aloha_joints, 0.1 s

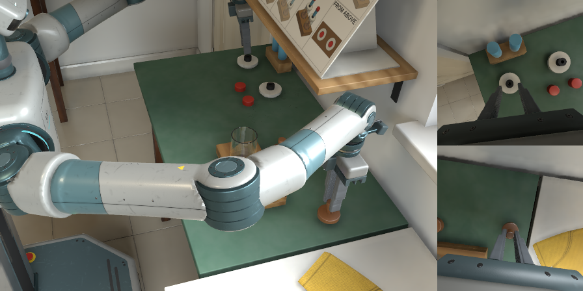R joints 107 36 -108 70 -75 87 -148, 731 -310 862, 0 0 -100, 1 -100 0, 21. L joints 96 44 -85 68 89 -92 14, 755 401 872, 13 -3 -99, -17 -99 0, 44. Torso joints 522. Base. Camera 251 -992 1720, 21 72 -66, 96 -27 1
[1.674, 0.765, -1.486, 1.181, 1.549, -1.609, 0.250, 0.34, 1.860, 0.620, -1.881, 1.227, -1.307, 1.520, -2.584, 0.16, 0.522, 0.000, 0.000, 0.000]

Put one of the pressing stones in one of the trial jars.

[1.675, 0.765, -1.486, 1.182, 1.549, -1.609, 0.251, 0.34, 1.901, 0.641, -1.871, 1.279, -1.294, 1.554, -2.553, 0.10, 0.522, 0.000, 0.000, 0.000]
